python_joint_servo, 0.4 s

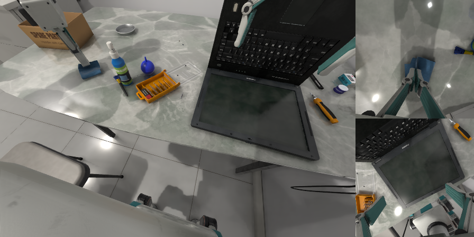R joints 158 25 -81 97 -115 134 -132, 600 -110 174, 0 0 -100, -34 -94 0, 144. L joints 134 70 -73 102 146 -137 42, 629 472 41, 0 0 -100, -68 -74 0, 2. Torso joints 40. Camera 328 18 319, 48 14 -87, 27 -96 0
right.servo_j([2.749, 0.438, -1.415, 1.695, -2.007, 2.334, -2.312])
right.gripper.move(0.144)
left.servo_j([2.342, 1.215, -1.273, 1.777, 2.543, -2.389, 0.732])
left.gripper.move(0.002)
torso.move(0.040)

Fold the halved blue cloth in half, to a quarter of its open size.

left.servo_j([2.301, 1.218, -1.259, 1.781, 2.495, -2.347, 0.698])
left.gripper.move(0.000)
